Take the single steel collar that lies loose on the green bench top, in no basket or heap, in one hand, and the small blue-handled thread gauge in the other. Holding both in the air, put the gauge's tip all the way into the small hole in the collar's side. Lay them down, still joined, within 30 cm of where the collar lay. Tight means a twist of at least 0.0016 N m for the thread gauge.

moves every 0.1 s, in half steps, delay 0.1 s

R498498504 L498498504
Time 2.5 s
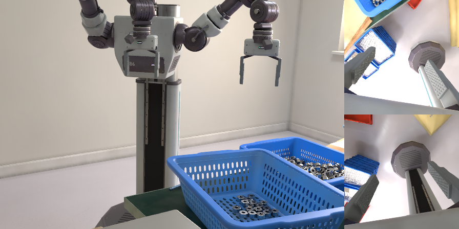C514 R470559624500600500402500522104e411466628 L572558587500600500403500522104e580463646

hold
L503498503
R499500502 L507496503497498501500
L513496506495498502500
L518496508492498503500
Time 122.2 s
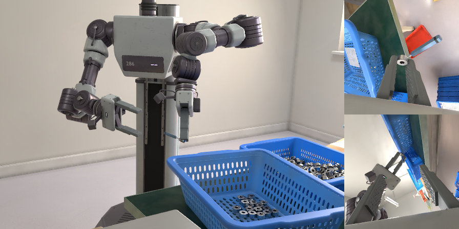C514 R476586553582514445498597522070e405598647 L511595529499588453512547587019e561515593

L541502492497580468500e533494519
L540502493497584466500
L540502493496584465500
L539508495494586464500
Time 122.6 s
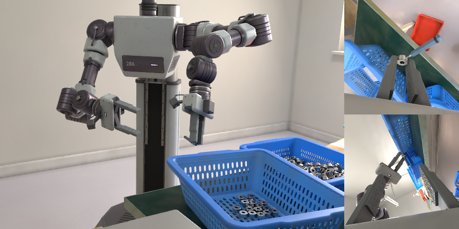C514 R476586553582514445498597522070e405598648 L519596527493588454563540567019e568513597

L537514495491586466500
L534518493491586466500
L527526492490584467500e507500505
L518534493488584467500e497506497
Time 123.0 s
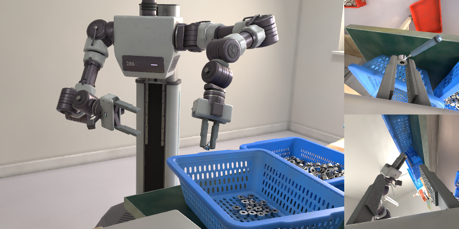C514 R476586553582514445498597522070e405598648 L527599525487589455596522517019e574514601

L510536491489576471500e494518493
L504540491490564474500e491532490
L500540491491550481500
L498538495493536486500
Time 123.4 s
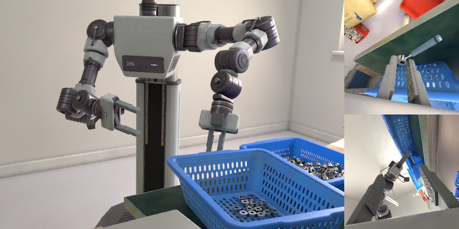C514 R476586553582514445498597522070e405598648 L530607523482589457594502465019e574517601

L496532494494522493500
L495528496497510497500
L495522498
L496516498
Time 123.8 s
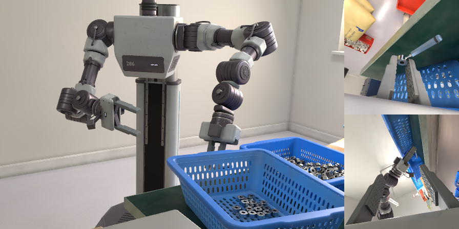C514 R476586553582514445498597522070e405598648 L530615521480588458585494448019e572521599

L498510499
L498506499
L497502501
hold
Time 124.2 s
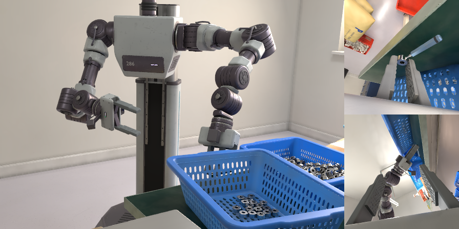C514 R476586553582514445498597522070e405598648 L529618520481588458585494448019e571523598

L499498502
hold
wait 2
L497502503501500498500
L497506501
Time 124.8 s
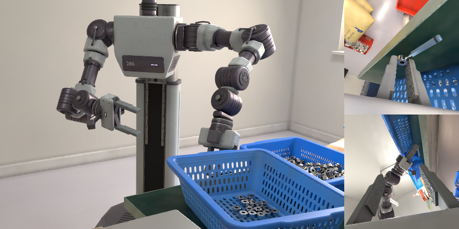C514 R476586553582514445498597522070e405598648 L529618520481588458585494448019e570523598

L497510501
L497510501
L497510501501502498500
L497508501
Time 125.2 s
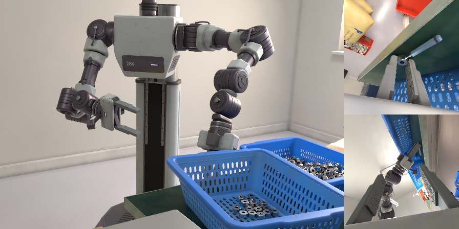C514 R476586553582514445498597522070e405598648 L529621520481589458585494448019e569524597

L499506502
L499498502
hold
hold
hold
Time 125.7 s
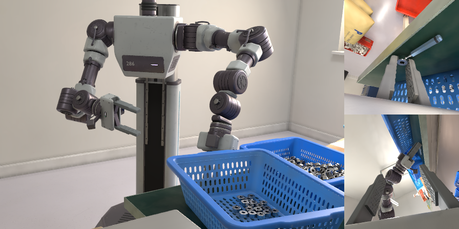C514 R476586553582514445498597522070e405598648 L529621520481589459585493447019e568525596

hold
hold
L499496502
hold
hold
L498496504498500499510
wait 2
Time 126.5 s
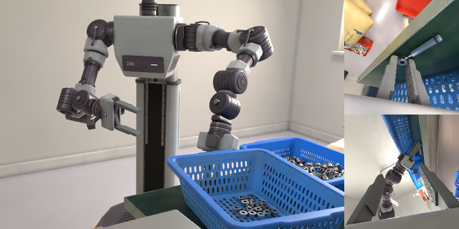C514 R476586553582514445498597522070e405598648 L529621520482589458585493447020e568524597

L499498502
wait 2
L498494504
L501482507
L503462512500500500509
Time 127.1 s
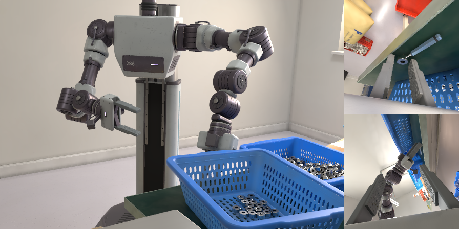C514 R476586553582514445498597522070e405598648 L529621520482589458585493447029e569524597

L507442518
L506428520500500500522
L507424518
L504424515500500500527
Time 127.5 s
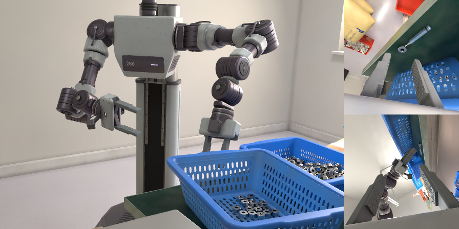C514 R476586553582514445498597522070e405598648 L530611523482589458585493448043e573519600

L503426512
L501438512
L502454510
L499474506
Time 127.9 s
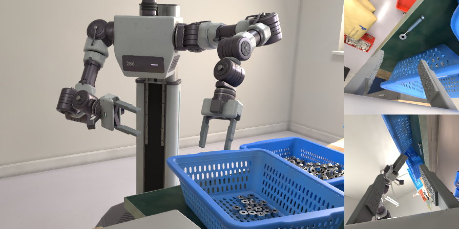C514 R476586553582514445498597522070e405598648 L531596525481589458585493448070e577512604

hold
L499496502
hold
hold
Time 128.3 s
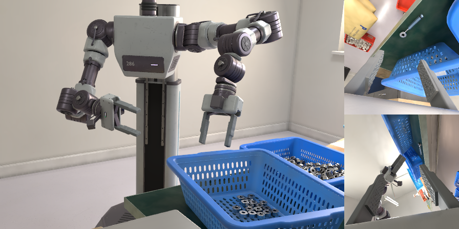C514 R476586553582514445498597522070e405598648 L531594525481589458585493448070e577511604

hold
hold
hold
hold
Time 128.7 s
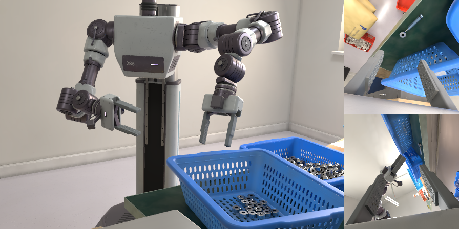C514 R476586553582514445498597522070e405598648 L531594525481589458585493448070e577511604

hold
hold
hold
hold
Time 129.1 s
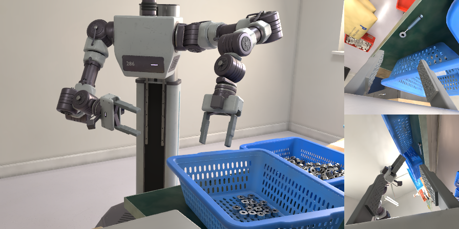C514 R476586553582514445498597522070e405598648 L531594525481589458585493448070e577511604

done
